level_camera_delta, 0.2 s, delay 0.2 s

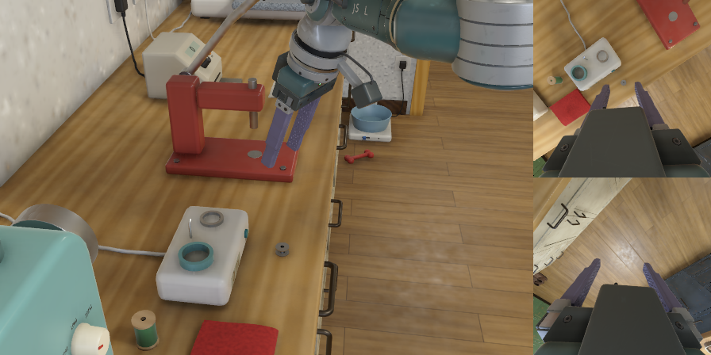R 372 347 844, 0 100 0, 81 0 59, 80. L 16 389 672, -25 95 20, 62 0 78, 46. Camera 572, -1 54 84, 100 2 0

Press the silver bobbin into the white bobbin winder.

R500539500 L500539500
